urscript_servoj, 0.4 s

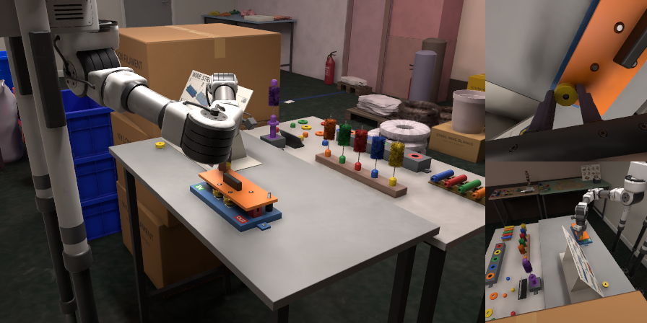R joints 77 78 -97 137 -104 94 111, 563 -38 69, 0 0 -100, -78 -63 0, 32. Torso joints 678. Base. Camera -27 -1035 550, 50 78 -38, 84 -55 0
servoj([1.3405, 1.3528, -1.7009, 2.3847, -1.8131, 1.6414, 1.9370])
rq_move(181)
set_torso([0.678])
set_base([0.000, 0.000, 0.0000])

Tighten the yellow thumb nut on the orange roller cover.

servoj([1.3488, 1.3338, -1.6904, 2.3837, -1.8209, 1.6541, 2.1207])
rq_move(158)
set_base([0.000, 0.000, -0.0001])
